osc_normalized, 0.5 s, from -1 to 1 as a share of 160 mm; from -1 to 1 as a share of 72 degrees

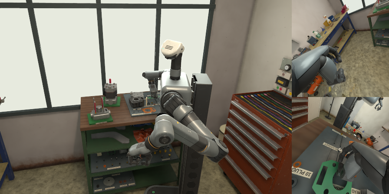R 165 -668 42, -12 -4 -99, -15 99 -2, 0, tips 18 36 106, 25 53 108, 6 44 64, -13 41 58. L 220 512 284, 0 0 -100, -98 19 0, 10, tips 18 -28 107, 26 -65 109, 6 -44 75, -13 -40 67. Camera 156 1247 957, 5 -90 -43, -100 -6 2

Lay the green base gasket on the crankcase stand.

[0.053, -0.006, 0.018, -0.013, 0.016, -0.150, 0.75, -0.006, -0.079, 0.017, 0.012, 0.129, 0.022, 0.000, -0.002, 0.046, -0.001, -0.012, 0.041, 0.000, 0.000, 0.000, 0.000, 0.000, 0.000, 0.79, 0.000, 0.000, 0.000, 0.000, 0.000, 0.000, 0.000, 0.000, 0.000, 0.000, 0.000, 0.000]
